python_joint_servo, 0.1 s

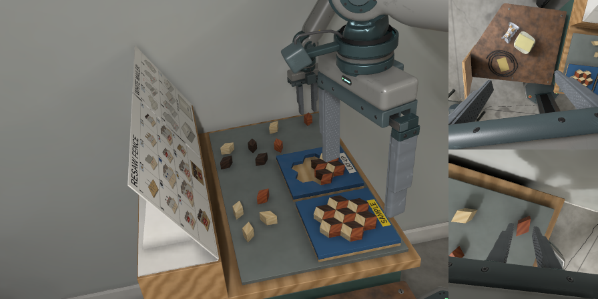R joints 54 106 -109 101 -90 36 -90, 190 -719 71, 0 0 -100, -99 12 0, 39. L joints 120 31 -102 81 -65 98 -131, 647 197 549, 0 0 -100, 0 -100 0, 128. Torso joints 925. Base. Camera 965 610 955, -26 -79 -56, -91 39 -13
right.servo_j([0.950, 1.848, -1.897, 1.763, -1.568, 0.631, -1.565])
right.gripper.move(0.039)
left.servo_j([2.103, 0.540, -1.782, 1.419, -1.134, 1.709, -2.279])
left.gripper.move(0.128)
torso.move(0.925)
base.move(0.000, 0.000, 0.000)

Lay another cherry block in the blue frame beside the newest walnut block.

right.servo_j([0.947, 1.839, -1.904, 1.759, -1.573, 0.622, -1.558])
